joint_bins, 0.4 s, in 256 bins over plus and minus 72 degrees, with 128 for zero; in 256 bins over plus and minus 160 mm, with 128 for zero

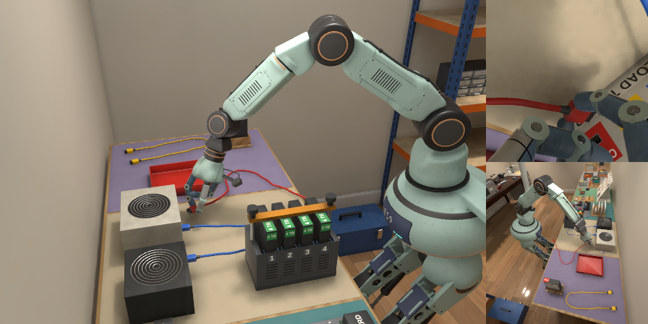R joints 15 40 88 33 29 -62, 606 -115 43, 35 13 -93, 86 33 38, 26, tips 0 29 103, 16 7 145, -16 8 145. Torso joints 239. Base. Camera 688 898 757, -18 -85 -49, -98 22 -2

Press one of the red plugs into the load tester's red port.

123 125 129 99 120 191 21 128 128 128 128 128 128 128 128 128 128 128 128 128
